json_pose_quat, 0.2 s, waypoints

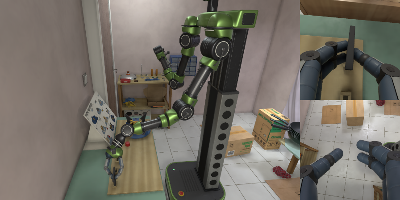R 152 -576 382, -65 -13 -75, -19 98 0, 22, tips 0 -20 145, 12 19 146, -12 19 147. L 635 469 69, 0 70 -71, 100 -1 0, 2, tips 0 9 144, 12 -10 146, -12 -10 146. Base. Camera 524 1149 784, -9 -91 -40, -99 10 0
{"right": {"position": [0.152, -0.576, 0.382], "rotation": [0.355, 0.091, -0.930, 0.034], "gripper": 0.022, "thumb": [0.000, -0.020, 0.145], "index": [0.012, 0.019, 0.146], "middle": [-0.012, 0.019, 0.147]}, "left": {"position": [0.635, 0.469, 0.069], "rotation": [0.269, -0.657, -0.651, -0.268], "gripper": 0.002, "thumb": [0.000, 0.009, 0.144], "index": [0.012, -0.010, 0.146], "middle": [-0.012, -0.010, 0.146]}, "base": [0.000, 0.000, 0.000]}

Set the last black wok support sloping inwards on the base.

{"right": {"index": [0.012, 0.019, 0.147]}, "left": {"position": [0.635, 0.468, 0.082], "rotation": [0.269, -0.654, -0.651, -0.274], "gripper": 0.000, "thumb": [0.000, -0.014, 0.131], "index": [0.012, 0.010, 0.136], "middle": [-0.012, 0.009, 0.136]}}
